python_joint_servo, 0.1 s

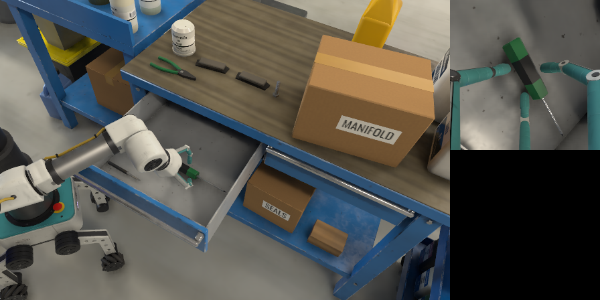R joints 4 22 -10 100 36 -72 32, 552 -248 19, 38 31 -87, 89 -39 25, 52, tips 0 -32 199, 29 17 199, -28 15 199. Torso joints 420. Base. Camera 413 -845 904, 26 56 -78, 93 -35 6
arm.servo_j([0.067, 0.380, -0.168, 1.741, 0.621, -1.265, 0.553])
arm.gripper.move(0.052)
arm.move_thumb(0.000, -0.032, 0.199)
arm.move_index(0.029, 0.017, 0.199)
arm.move_middle(-0.028, 0.015, 0.199)
torso.move(0.420)
base.move(0.000, 0.000, 0.000)

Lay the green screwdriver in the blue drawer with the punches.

arm.servo_j([0.067, 0.379, -0.168, 1.740, 0.621, -1.264, 0.553])
arm.gripper.move(0.056)
arm.move_thumb(0.000, -0.037, 0.200)
arm.move_middle(-0.029, 0.017, 0.200)
